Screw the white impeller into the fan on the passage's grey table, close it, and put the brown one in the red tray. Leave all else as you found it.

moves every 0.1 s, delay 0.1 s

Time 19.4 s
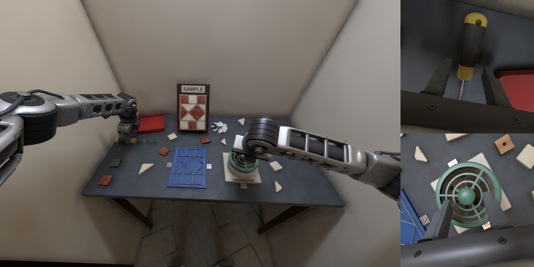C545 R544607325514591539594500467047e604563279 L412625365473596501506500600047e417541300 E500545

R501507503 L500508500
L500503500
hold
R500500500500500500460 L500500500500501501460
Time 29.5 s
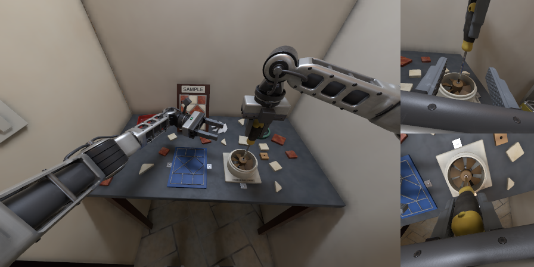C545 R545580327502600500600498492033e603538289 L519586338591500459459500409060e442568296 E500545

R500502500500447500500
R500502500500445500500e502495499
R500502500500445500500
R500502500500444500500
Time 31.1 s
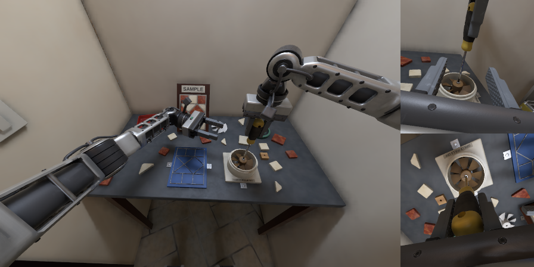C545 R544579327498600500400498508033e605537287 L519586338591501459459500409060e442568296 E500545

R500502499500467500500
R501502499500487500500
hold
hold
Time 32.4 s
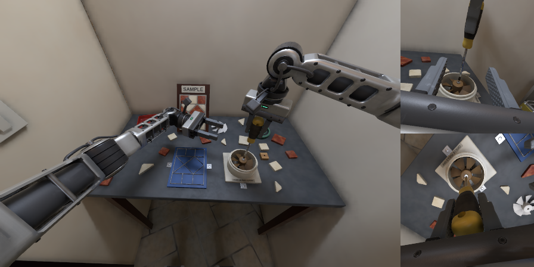C545 R544578327498600500422498563033e604536288 L519586338591500460460500409060e442568296 E500545

R500500500500560500500
R500500500500560500500
R500500500500559500500
R501500500500559500500
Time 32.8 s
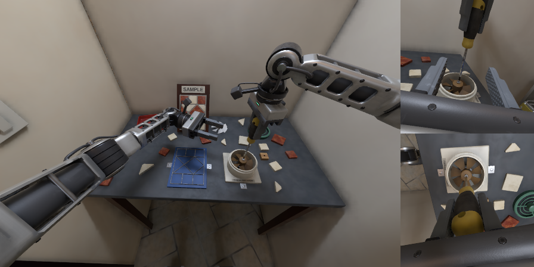C545 R544578327499600501498499600033e604536288 L519587338591500459459500409060e442568296 E500545

R501500500500559500500e499498501
R500500499500559500500
R500499500500560500500
R500499500500560500500
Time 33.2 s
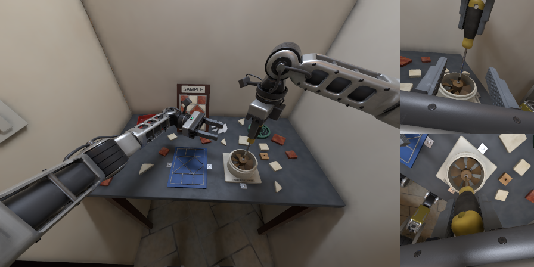C545 R544578327501600501574499567033e604536288 L519586338591500459459500409060e442568296 E500545

R500500500500559500500
R500500499500559500500
R500500499500559500500
R500500500500560500500e499498501
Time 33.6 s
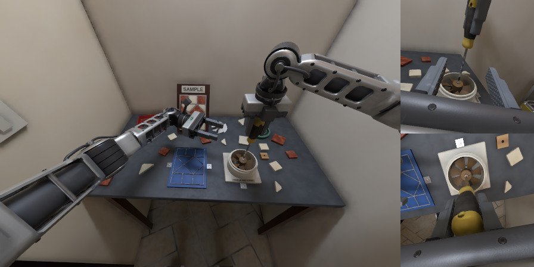C545 R545578327501600500599499486033e603537288 L519586338591500459459500409060e442568296 E500545

R500500500500560500500
R500499500500559500500
R500500500499555500500
R500503500499535500500
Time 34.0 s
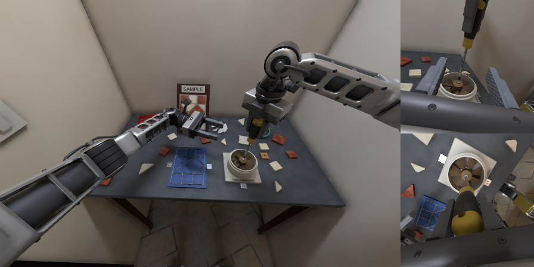C545 R545578327501600499553499415033e603536289 L519586338591500459459500409060e442568296 E500545

R500506500500514500500
R500506499
R500504500500496500500
R500503500500475500500
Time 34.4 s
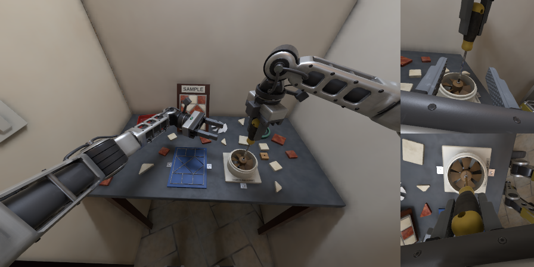C545 R544579327500600498523498403033e603538288 L519586338591500459459500409060e442568296 E500545

R500503500500453500500
R500503500500442500500
R500503500500440500500
R500503500500440500500
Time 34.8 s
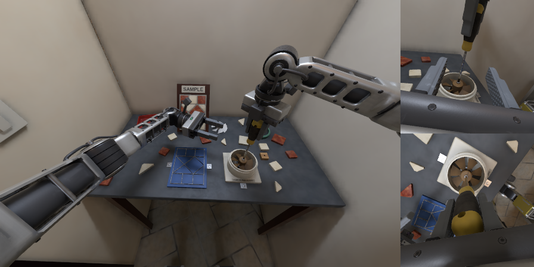C545 R545579327501600499571498430033e603537289 L519586338591501459459500409060e442568296 E500545

R500503500500440500500
R500503500500439500500e500496500
R500503500499439500500
R500503500499440500500
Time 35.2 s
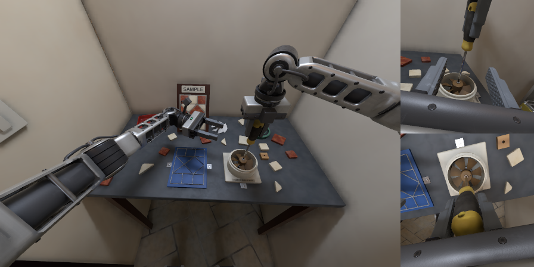C545 R544579327502600501600498509033e604537288 L519586338591500459459500409060e442568296 E500545

R500503500500440500500
R500503500500439500500
R500503500499439500500
R500503500499440500500
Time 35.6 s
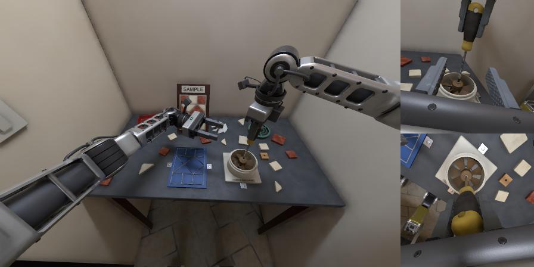C545 R544580327501600502557498582033e604536288 L519586338591500459459500409060e442568296 E500545

R500503500500440500500
R500503500500439500500
R500503500500439500500
R500503500499440500500
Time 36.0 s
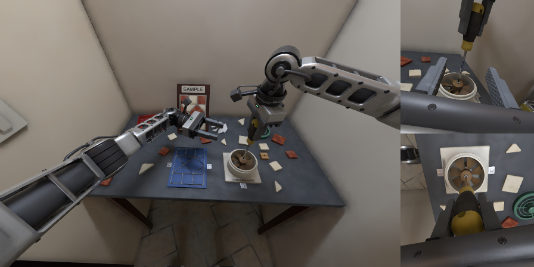C545 R544579327499600502474498597033e605536288 L519586338591500459459500409060e442568296 E500545

R500503500500440500500
R500503499500440500500e500497500
R501503499500439500500
R501503500500439500500
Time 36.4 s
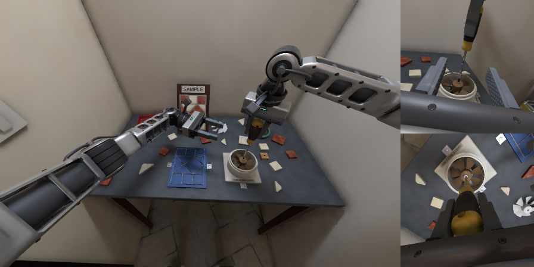C545 R544580327498600501410498543033e605536288 L519586338591501459459500409060e442568296 E500545

R500503500499444500500
R500503500500464499500
R500503500500485499500
L500500500
